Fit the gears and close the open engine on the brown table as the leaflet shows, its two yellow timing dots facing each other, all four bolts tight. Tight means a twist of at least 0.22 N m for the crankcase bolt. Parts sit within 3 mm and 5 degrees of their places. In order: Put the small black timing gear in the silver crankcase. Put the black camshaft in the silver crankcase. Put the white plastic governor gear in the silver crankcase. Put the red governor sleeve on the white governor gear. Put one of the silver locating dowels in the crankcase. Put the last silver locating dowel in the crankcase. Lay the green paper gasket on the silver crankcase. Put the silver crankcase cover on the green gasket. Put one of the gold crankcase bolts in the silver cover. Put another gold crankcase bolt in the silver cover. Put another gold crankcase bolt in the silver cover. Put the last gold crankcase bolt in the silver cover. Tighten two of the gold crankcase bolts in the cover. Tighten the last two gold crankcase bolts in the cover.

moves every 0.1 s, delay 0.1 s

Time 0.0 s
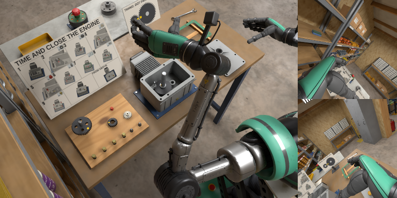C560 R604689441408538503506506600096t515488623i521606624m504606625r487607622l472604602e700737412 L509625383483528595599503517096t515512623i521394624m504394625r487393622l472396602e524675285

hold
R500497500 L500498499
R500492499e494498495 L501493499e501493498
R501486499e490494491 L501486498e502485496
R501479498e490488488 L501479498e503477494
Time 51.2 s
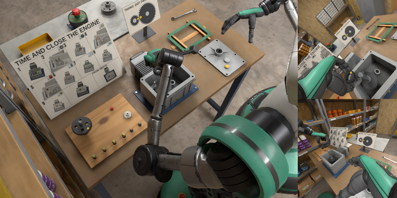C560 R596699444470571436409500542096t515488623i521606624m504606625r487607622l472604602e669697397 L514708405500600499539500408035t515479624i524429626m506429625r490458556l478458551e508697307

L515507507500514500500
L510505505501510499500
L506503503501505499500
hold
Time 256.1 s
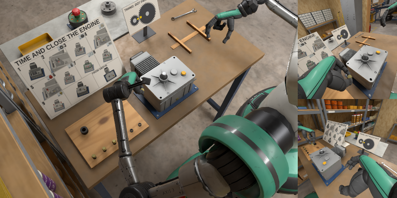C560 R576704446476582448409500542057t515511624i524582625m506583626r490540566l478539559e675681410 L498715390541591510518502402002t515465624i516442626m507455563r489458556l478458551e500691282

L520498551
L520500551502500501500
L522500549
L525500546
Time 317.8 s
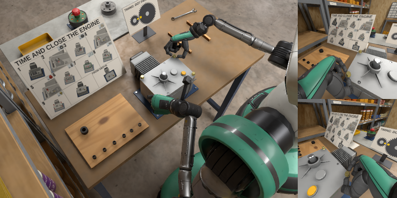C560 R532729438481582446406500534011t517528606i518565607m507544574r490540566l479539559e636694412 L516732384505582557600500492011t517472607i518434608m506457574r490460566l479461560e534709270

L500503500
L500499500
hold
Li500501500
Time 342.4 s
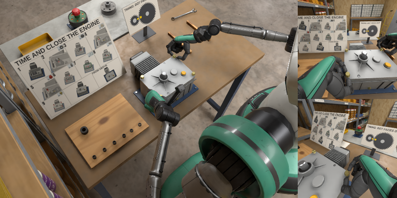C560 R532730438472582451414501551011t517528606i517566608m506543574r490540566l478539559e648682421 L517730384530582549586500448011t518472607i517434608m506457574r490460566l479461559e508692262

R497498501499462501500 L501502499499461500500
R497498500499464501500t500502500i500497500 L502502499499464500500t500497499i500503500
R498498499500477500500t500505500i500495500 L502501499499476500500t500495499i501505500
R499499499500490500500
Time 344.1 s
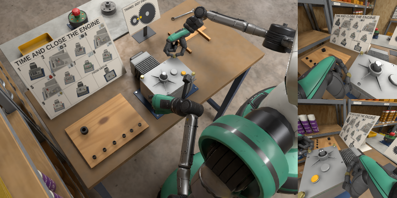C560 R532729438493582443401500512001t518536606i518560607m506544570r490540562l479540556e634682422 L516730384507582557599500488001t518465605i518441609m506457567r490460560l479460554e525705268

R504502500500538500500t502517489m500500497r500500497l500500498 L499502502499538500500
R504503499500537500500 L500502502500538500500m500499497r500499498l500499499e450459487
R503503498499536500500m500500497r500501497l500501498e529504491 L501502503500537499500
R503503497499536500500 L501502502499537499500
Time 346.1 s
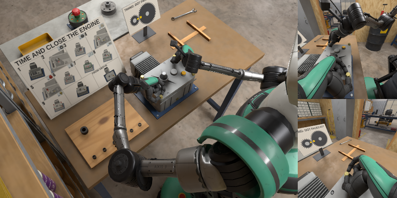C560 R532729439450582529550500587005t518533606i519562608m506545563r490543556l478542551e627706393 L516730384550582472450500413007t518468606i518438609m506455562r489457556l478458551e492682297

Ri499503500m500498507r500499503l500499503 Li500496499m500502507r500501503l500501503
Rm500499508r500498506l500498505 Li499499499m500502507r500502506l501502505
Rt499499500m500500506r500499504l500499503 Lm500500506r500500504l501500503
Rm500501504r500500504l500500503 Lm500500505r500500504l500500503
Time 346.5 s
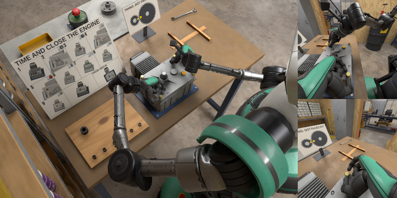C560 R532729439450582528550500587010t518529607i518566608m506543570r490542560l478540555e627706393 L516731385550582472450500413011t518471606i518434608m506457569r490458560l478460554e492682297

Rr500500502l501500502 Lr500500502l500500502
Rr500500502 Lr500500502
Rm500500501r500500502l500500501 Ll501500501
Rr500500502l500500501 Lr500500501l501500501
R500500500500495500500r500499501 L500500500500496500500r500501501
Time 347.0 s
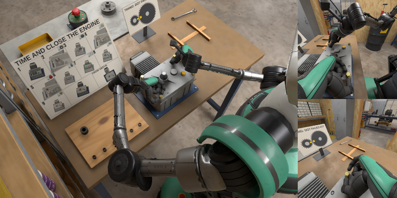C560 R532729439450582528550500587011t517528607i518566608m506544574r490541565l478540559e627706393 L516730385550582472450500413011t518471606i517434608m506457574r490458565l479460558e492682297

R500500501500482500500r500499501e524496513 L500500499500483500500l500501501
R501499501500470500500l501499501 L500500497500470500500r500501501
R502498501500464501500 L500500495500464500500
R502498501499462501500 L501500496500462500500
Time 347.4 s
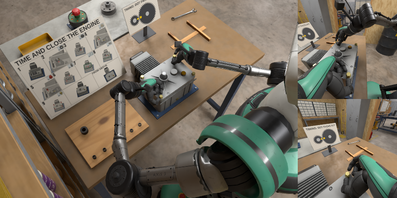C560 R531729439445582514524500597011t517528607i518566608m506544574r490540566l479539560e634705397 L516731385555582486476500403011t518471606i517434608m506457574r490460566l478461559e492681289

R502500502499462500500e538477528 L501500496500462500500
R500500503500462500500 L501500497500463500500
R500500503499464501500 L502500497500465499500e507498470
R500499502499465501500 L503500498501466499500
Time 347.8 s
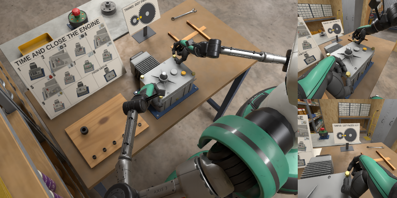C560 R532730438446583485472500596011t517528607i518566608m506544574r490540566l479539560e649697408 L516731384555582515527499404011t518471606i517434608m506457574r490460566l478461559e491677272

R500498502499465501500 L503500498500465500500
R500499503499464501500 L502499499500464500500
R500499504499465501500 L501500499500463500500
R499498505500465500500 L500501499500463500500
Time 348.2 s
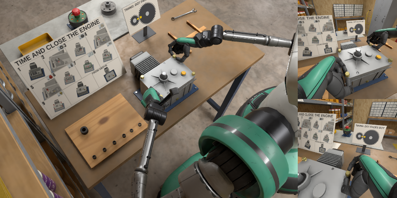C560 R532730438459582460430501572011t517528607i518566608m506544574r490540566l479539560e652685418 L517731384542582539568499427011t518471606i517434608m506457574r490460566l478461559e499683264

R498498503500464500500 L500501499500462501500
R497498501499462501500 L501501499500462501500
R497499501499462501500 L501501499499461500500
R497498500500463501500t501502500i500498500 L502501499499462500500t500499500i500502500
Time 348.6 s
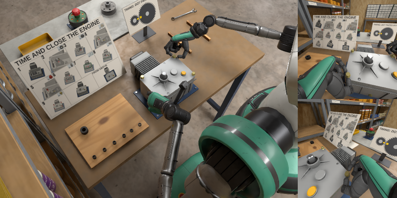C560 R532729438487582444403501523011t517528607i518566608m506544574r490540566l479539560e636681423 L517730384514581557597500476011t518471606i517434608m506457574r490460566l478461559e522703267

R498498500500474501500t500505500i500495500 L502501499499473500500t500495500i501505500
R499499500500488500500i500495500 L501502499499487500500
Rt500503500i500495500 Li501505500
Ri500495500 Li500505500
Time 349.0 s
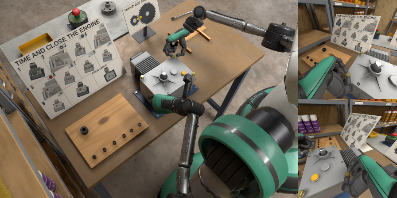C560 R532729438500582442400500500004t517533607i518561608m506544574r490540566l479539560e625679423 L516731384500581558600500500004t518467606i518439608m506457574r490460566l478461559e531709273

Rt500501500i500500499 L501500500i500505500
Rt500502500i500500499 Lt500501500i500502499
Rt501500499i501496498 Lt501493496i502508495m500499498r500500498l501499498
Rt501508495i502489495m500500498r500500498l500501498 Lt502486492i503514490m500500497r500500497
Rt502514491i503483491m500500497r500500497l500500497 Lt502483490i504517488m500500497l501499497
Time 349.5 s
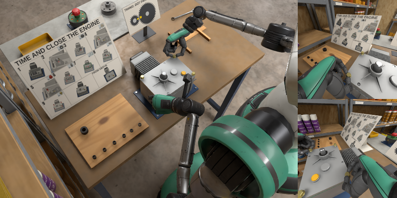C560 R532729438500582442400500500003t517534607i518561608m506544574r490540566l479539560e625679423 L516731384500582558600500500003t518467606i518441608m507457573r490460565l478461559e531709273

R501499499500501500500t502518489i504481488m500500497r500500497l501500497 L501500500500501500500t502484491m500500497r500500497
R502500499500512500500m500500497r500500497l501500497 L500500501500512500500t502483491i503520487m500500497r500500497l500500498
R503500499500526500500m500500497r500500497 L499501501500526500500m500500497l500500498e465479479
R504501499501535500500t503519489i504481488m500500497r500500497l500500498 L499501501500536500500m500500497r500499497l500500498
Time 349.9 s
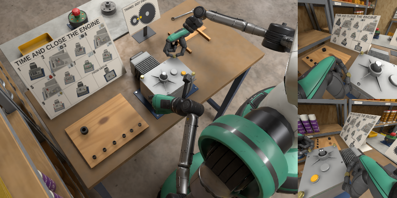C560 R532729438497582442400500505003t517533606i519560608m506544571r490540563l479539556e628680423 L516731384503582558600500495002t517466605i518440608m507456569r490460561l479460556e529708271

R504501499500537500500m500500497r500500497l500500498 L499501501499538500500
R504502499500537500500 L500501502499537500500m500500497r500499497l500499498
R504502497500536500500m500500497r500501497l500501498e531503493 L501501502500537500500
R503502497500535501500e521513486 L501502502500537499500
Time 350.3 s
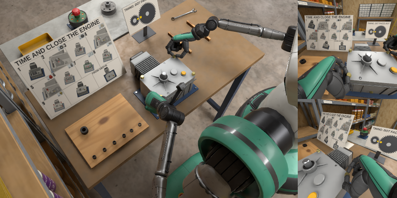C560 R532729438471582451415501552001t518535606i518558607m506544567r490540559l479539554e647681422 L516731384530582549585500448001t517464605i518441609m507456566r490459558l478460553e511695263

R502502496499535501500i504482489m500500497 L502502502500536499500t503485492m500499498r500499498l500499498
R502502496500535500500m500501498r500501499l500501499 L502502502499535499500
R501502496500535500500 L502502502499534500500
R501502496500535500500 L502502502500535500500
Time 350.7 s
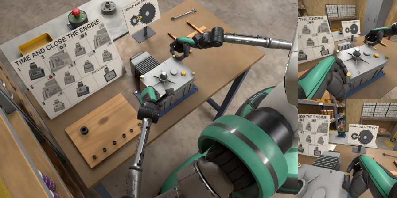C560 R532729438449582474455500589001t519536606i518559608m506544563r490541557l478541552e652691413 L516730384552582525545499410001t517464605i518441609m507456563r490458556l478458551e493677268

R500502496500536500500r499501499l500501499 L502502502500536500500
R500502496500537500500 L503502502500538500500
R499502496500538500500e464524473 L503502502500538500500
R499502496500538500500e458518476 L504502502500539499500
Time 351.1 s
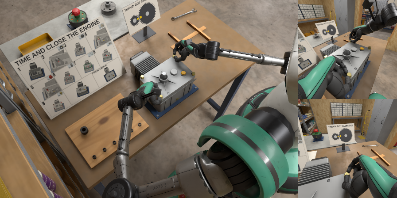C560 R532729439442582502503500600001t519535606i518559608m506545563r490542556l478542551e642702402 L516730385557582498497500400001t518464605i518441609m507455563r490458556l478458551e491679281

R498502497501538500500e453513477 L504501502499539499500
R498502497500532500500t500510494i502489494r500501500 L504501501499532500500t501491495i502512493
R498501498500518499500t500501500i500499500r500501500 L503501499500518500500t500499500i500501500
Rt500499500i500501500r500499500 Lt500501500i500499500
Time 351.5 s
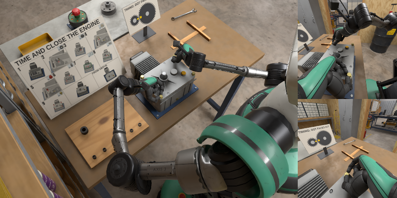C560 R532729439448581526545500589001t519535606i518559608m506545563r490542556l478542551e629706395 L516730385552582474455500411001t518465605i518441608m507455563r490458556l478458551e492681296

Rt501498500i500502500r500499500 Lt500502500i500498500
R499501499500500500500t501497500i500503500 Lt500503501i500498500
Rt500497500i500503500 Lt500503501i500497500
Rt499495500i499506499m500499504r500500503l500499501 Lt500505501i499494499m500501504r500502502l500501501
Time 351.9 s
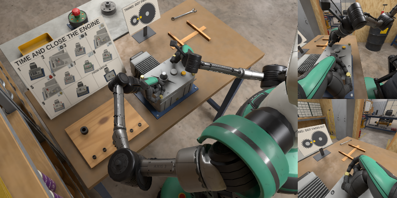C560 R532729439450582529550500587005t519533606i518562608m506545563r490542556l478542551e627706394 L516731384550582472450500413005t518467606i518438609m507455563r490458556l478458551e492681297

Ri499504499m500499507r500499504l501498505 Li499496499m500501507r500502506l501502505
Rt499497501m500499507r500499507l500499504 Lm500501507r500501505l501501504
Rm500500506l501498504 Lm500500506r500500503l501502504
R501500500500493500500t499500500m500500504r500500504l501498503 L500500500500494500500m500500504r500500502l501502503
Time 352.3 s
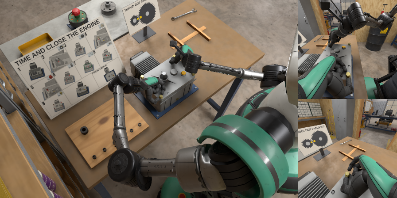C560 R532729439450582529550500587011t518529606i517566607m506543570r490541561l478540554e627706394 L516731384550582472450500413011t518471606i517434608m507457569r490460561l478460555e492681297

R501500501500480500500l501499503 L500500499500480500500m500500503r500500502
R502500502500469500500r500500502 L500500497500468500500r500500502l500500502
R503499502500463501500m500500501e545486524 L500500495500463500500r500500502
R502499502499462501500l500500501 L500501495500462500500r500500503l500500501
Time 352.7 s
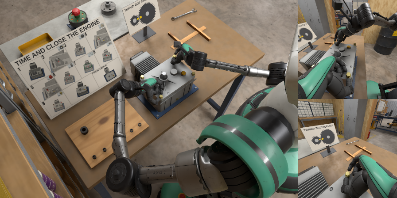C560 R531730439445582516528500596011t518529606i517566607m506543573r490540565l479539558e635705398 L516731385555582484472500404011t518472607i517434608m507457574r490460563l479462558e491681288

R502500503499462500500l500500501 L500501496500462500500r500500503l500500501
R500500503499463500500 L501500497500463500500
R500499503499464501500e523469529 L502500497500465500500e508499472
R500499503499464501500 L504500498500466499500e517515476
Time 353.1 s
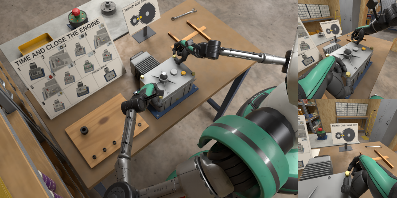C560 R532730438445582487476500597011t517529606i517566607m507543574r490540566l479539559e649696408 L516731384555582513524500403011t518472607i517434608m507457574r490460566l479462559e491676271

R501499504500465501500 L503500499500465499500e529531479
R501499504500465500500 L502500499500464500500r500500499
R500498504500465500500 L500500498500463501500
R499498504499464500500 L500500499500463501500
